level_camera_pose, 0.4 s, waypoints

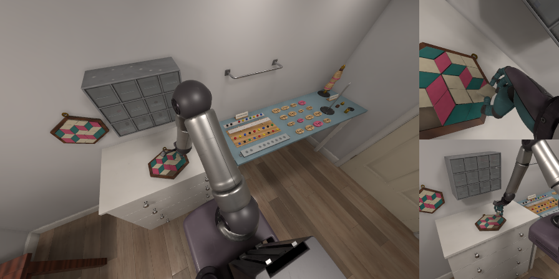R -187 750 492, 0 100 0, -43 0 90, 17, tips 17 24 107, 17 68 108, 7 44 66, -10 41 60, -21 40 54. Base. Camera 797, 0 78 63, 100 0 0
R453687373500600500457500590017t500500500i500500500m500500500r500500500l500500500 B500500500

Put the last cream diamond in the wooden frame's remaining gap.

R447688351501600500491500600002t500503499i501496499l501500501
